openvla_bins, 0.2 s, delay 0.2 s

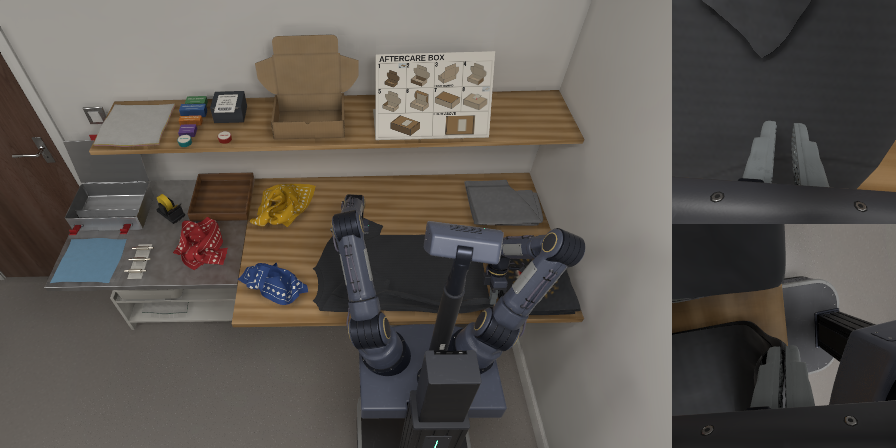R 575 280 1813, 2 88 48, -2 48 -88, 3. L 77 83 2035, 3 72 69, -100 1 4, 13. Base. Camera 2449, -3 -66 -75

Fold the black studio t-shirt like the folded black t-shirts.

130 121 143 118 128 129 5 128 128 128 128 128 128 31 128 128 128
